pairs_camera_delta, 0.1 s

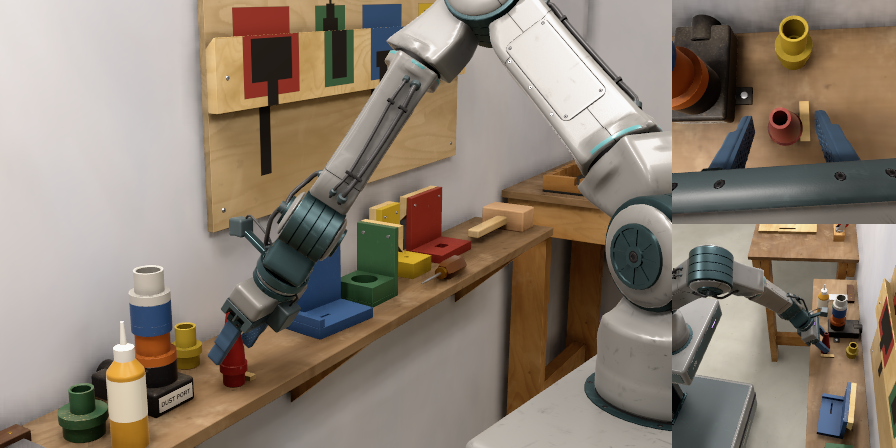R -138 164 1207, -49 72 49, 51 -21 83, 59. Camera 512, -1 -97 -25

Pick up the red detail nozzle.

position x=-3 y=+7 z=+3 rotation rx=+0.1 ry=+0.0 rz=+0.1
